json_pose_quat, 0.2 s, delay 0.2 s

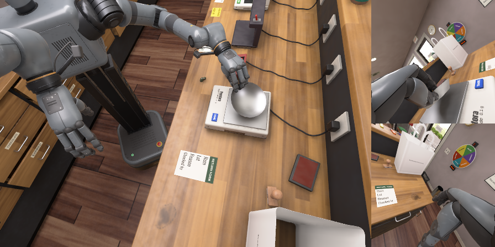R 496 90 296, 0 0 -100, 100 0 0, 96, tips 17 -13 122, 29 106 124, 6 107 125, -18 107 121. L 429 565 128, 57 7 -82, -82 -8 -57, 0, tips 17 -41 122, 24 -56 125, 6 -53 124, -13 -52 121. Camera 799 300 706, -47 6 -88, 35 93 -13
{"right": {"position": [0.496, 0.090, 0.296], "rotation": [0.000, -0.707, -0.707, 0.000], "gripper": 0.096, "thumb": [0.017, -0.013, 0.122], "index": [0.029, 0.106, 0.124], "middle": [0.006, 0.107, 0.125], "ring": [-0.018, 0.107, 0.121]}, "left": {"position": [0.429, 0.565, 0.128], "rotation": [0.227, -0.707, 0.641, -0.197], "gripper": 0.000, "thumb": [0.017, -0.041, 0.122], "index": [0.024, -0.056, 0.125], "middle": [0.006, -0.053, 0.124], "ring": [-0.013, -0.052, 0.121]}}

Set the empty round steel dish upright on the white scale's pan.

{"right": {"position": [0.497, 0.089, 0.296]}, "left": {"position": [0.428, 0.566, 0.089], "rotation": [0.228, -0.707, 0.641, -0.195], "thumb": [0.020, -0.066, 0.110], "index": [0.022, -0.035, 0.115], "middle": [0.006, -0.048, 0.121], "ring": [-0.013, -0.047, 0.119]}}
